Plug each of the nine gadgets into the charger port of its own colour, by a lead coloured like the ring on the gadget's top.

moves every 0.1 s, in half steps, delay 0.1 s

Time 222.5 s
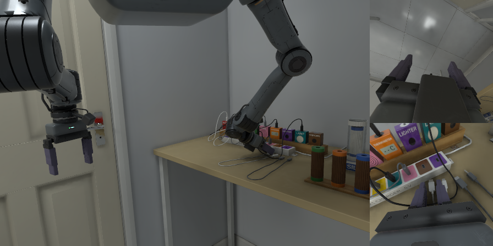C511 R590593537577557529536500407027e590495477 L417564430500600500561500579094e443493345

hold
hold
R500500500500500500473
hold
hold
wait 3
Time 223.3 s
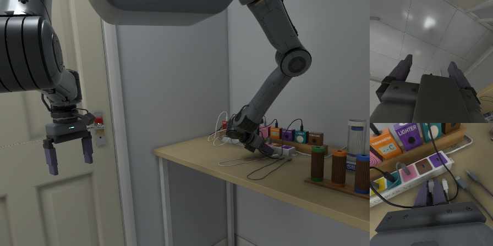C511 R590593537576557529536500407015e589495477 L417564430500600500561500579094e443493345

hold
hold
R498484500500502502500
R494460498500504504500
R494450496499512510500
R496456498498524520500
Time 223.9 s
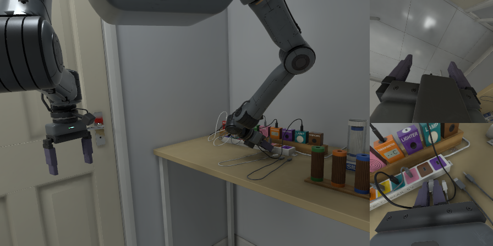C511 R589588537576560527533501406015e592493477 L417564430501600500561500579094e443493345

R500464498500530528500
R506472500500536532500
R512476503501542534500
R514480505505546535500
R516484503507546535500
